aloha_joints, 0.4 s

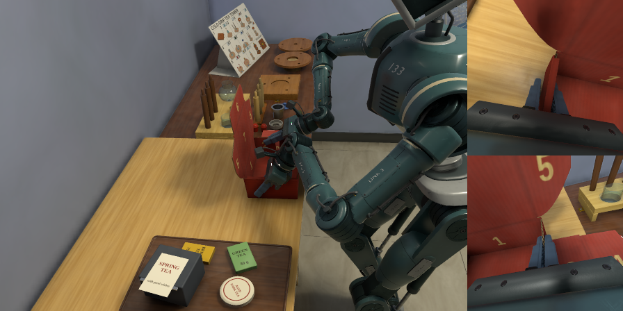R joints 62 54 -113 126 -18 -80 111, 443 -216 60, 89 -8 -45, -9 -100 -1, 2. L joints 50 20 -80 104 18 -84 74, 471 14 32, 59 -5 -81, -10 -100 -1, 17. Torso joints 406. Base. Camera 404 1023 878, 11 -81 -57, -99 -6 -10
[0.867, 0.349, -1.391, 1.817, 0.311, -1.468, 1.294, 0.16, 1.091, 0.940, -1.970, 2.205, -0.318, -1.394, 1.942, 0.02, 0.406, 0.000, 0.000, 0.000]

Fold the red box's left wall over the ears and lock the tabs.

[0.839, 0.360, -1.417, 1.785, 0.268, -1.421, 1.302, 0.16, 1.080, 0.930, -1.978, 2.178, -0.331, -1.386, 1.949, 0.03, 0.404, 0.000, 0.000, 0.000]
